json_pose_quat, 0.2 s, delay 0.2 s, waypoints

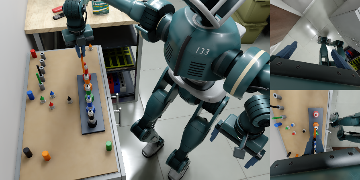R 345 -354 251, 0 0 -100, -94 35 0, 8. L 298 320 276, 0 0 -100, 0 -100 0, 110. Base. Camera 751 322 939, -48 -43 -77, -70 71 4
{"right": {"position": [0.345, -0.354, 0.251], "rotation": [0.001, 0.569, -0.822, 0.001], "gripper": 0.008}, "left": {"position": [0.298, 0.320, 0.276], "rotation": [0.000, 1.000, 0.000, -0.001], "gripper": 0.110}, "base": [0.000, 0.000, 0.000]}

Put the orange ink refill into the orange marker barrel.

{"right": {"position": [0.344, -0.345, 0.248], "rotation": [0.002, 0.570, -0.822, -0.001], "gripper": 0.000}}
